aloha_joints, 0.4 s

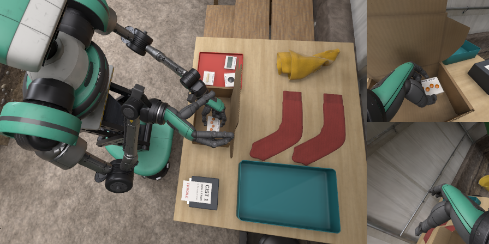R joints 34 19 -27 137 -22 -86 123, 518 -134 465, 90 44 -7, 44 -90 -1, 96, tips 15 -12 123, 21 106 124, 4 106 125, -13 107 122, -28 104 102. L joints 24 15 -37 100 22 -57 52, 509 -45 90, 0 -58 -82, -100 0 0, 33, tips 15 -13 124, 15 -78 125, 6 -45 63, -10 -42 56, -22 -42 51. Torso joints 296. Base. Camera 502 -318 996, -13 28 -95, 99 12 -10
[0.420, 0.260, -0.650, 1.743, 0.387, -0.990, 0.916, 0.35, 0.015, -0.013, 0.124, 0.015, -0.078, 0.125, 0.006, -0.045, 0.063, -0.010, -0.042, 0.056, -0.022, -0.042, 0.051, 0.595, 0.334, -0.476, 2.395, -0.390, -1.494, 2.141, 1.00, 0.015, -0.012, 0.123, 0.021, 0.106, 0.124, 0.004, 0.106, 0.125, -0.013, 0.107, 0.122, -0.028, 0.104, 0.102, 0.296, 0.000, 0.000, 0.000]

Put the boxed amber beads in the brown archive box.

[0.372, 0.246, -0.671, 1.616, 0.363, -0.835, 0.877, 0.19, 0.016, -0.028, 0.122, 0.016, -0.062, 0.123, 0.006, -0.045, 0.063, -0.010, -0.042, 0.057, -0.022, -0.042, 0.051, 0.595, 0.334, -0.476, 2.395, -0.390, -1.494, 2.142, 1.00, 0.015, -0.012, 0.123, 0.021, 0.106, 0.124, 0.004, 0.106, 0.125, -0.013, 0.107, 0.122, -0.028, 0.104, 0.102, 0.296, 0.000, 0.000, 0.000]
